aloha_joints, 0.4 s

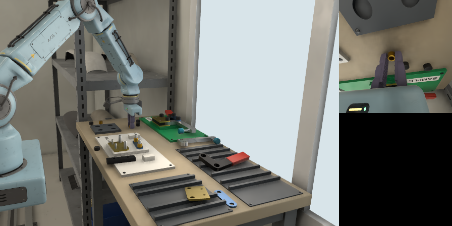R joints -31 44 -4 101 -5 41 14, 526 256 7, 1 1 -100, 0 100 1, 14. Torso joints 530. Base. Camera 160 -897 352, 41 88 -24, 91 -42 3
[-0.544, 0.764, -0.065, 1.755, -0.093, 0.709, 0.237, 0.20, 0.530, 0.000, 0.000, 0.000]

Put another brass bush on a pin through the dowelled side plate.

[-0.537, 0.719, -0.068, 1.772, -0.106, 0.742, 0.222, 0.01, 0.530, 0.000, 0.000, 0.000]
